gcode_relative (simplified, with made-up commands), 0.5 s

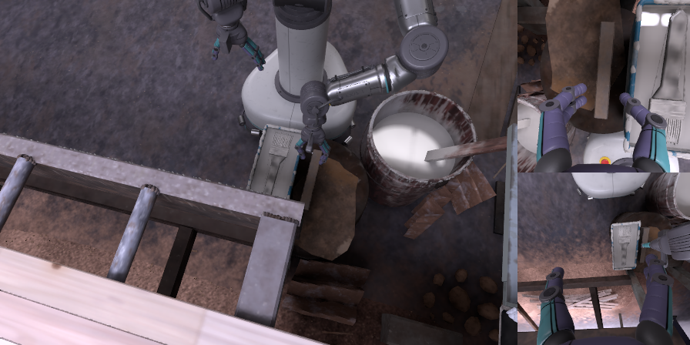R 319 -63 753, 0 0 -100, 0 100 0, 83, tips 0 -50 96, 8 49 97, -8 49 97. L 389 113 508, 37 9 -92, -2 -99 -11, 35, tips 0 23 96, 8 -23 97, -8 -23 97. Camera 740 152 1320, -32 -18 -93, -26 96 -10

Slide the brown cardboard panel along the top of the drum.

T2 G91 G1 X16.2 Y73.7 Z-22.4 A4.9 B-2.0 C-0.3 S32.1
T2 M100 (thumb) 0.0 1.3 0.1
T2 M100 (index) 0.0 0.0 0.1
T2 M100 (middle) 0.0 -1.0 0.0
